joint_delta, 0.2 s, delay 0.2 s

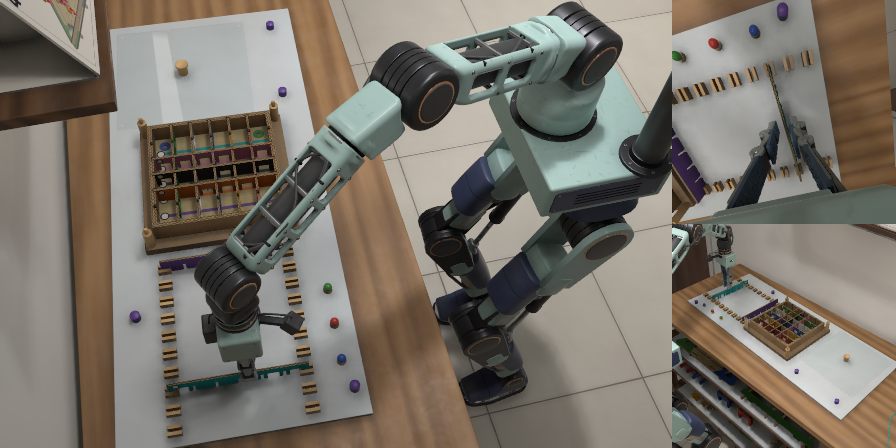R joints -22 65 7 54 -7 61 32, 631 282 76, 0 0 -100, 5 100 0, 20. Torso joints 381. Base. Camera 602 793 1231, -12 -54 -83, -97 22 0

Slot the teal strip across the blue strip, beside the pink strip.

R499510499501500489501500 B500500500
